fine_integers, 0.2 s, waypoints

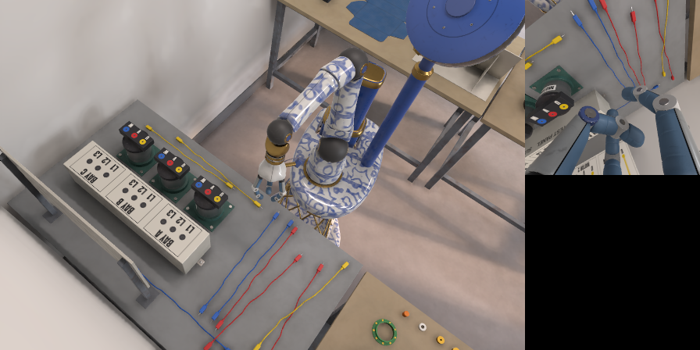R 357 -133 305, 32 9 -94, 91 26 34, 33, tips 0 28 102, 20 11 147, -20 11 147. Base. Camera 934 -1 1488, -47 -13 -87, -41 91 8
35691,-13324,30502,17530,23193,4037,3316,0,2800,10219,1989,1128,14676,-1989,1130,14676,0,0,0

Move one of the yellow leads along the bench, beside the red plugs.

34656,-13589,28864,19543,21831,3215,3302,0,2791,10225,1999,1186,14658,-1999,1187,14658,5,-2,0
